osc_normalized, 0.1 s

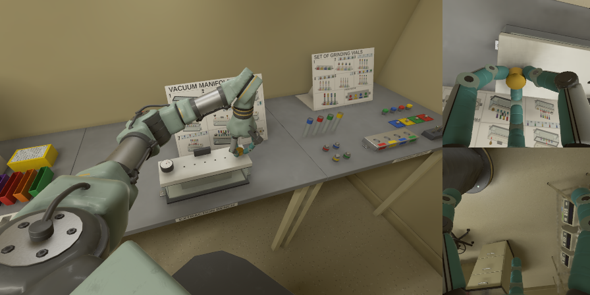R 333 -431 441, 0 0 -100, 14 -99 0, 142, tips 0 -84 145, 73 42 145, -72 42 146. L 538 285 139, 0 0 -100, -100 -3 0, 21, tips 0 18 146, 16 -11 146, -16 -9 146. Base. Head 35 42. Camera 94 47 612, 60 43 -68, 58 -82 0

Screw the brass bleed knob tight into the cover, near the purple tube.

[0.000, 0.000, 0.000, 0.000, 0.000, 0.000, -1.00, 0.000, 0.000, 0.000, 0.000, 0.000, 0.000, 0.000, 0.000, 0.000, -0.001, -0.004, -0.001, -0.001, 0.004, -0.329, 0.91, 0.000, 0.000, 0.000, 0.000, 0.000, 0.000, 0.000, 0.000, 0.000, 0.000, 0.000, 0.000, 0.000, 0.000]
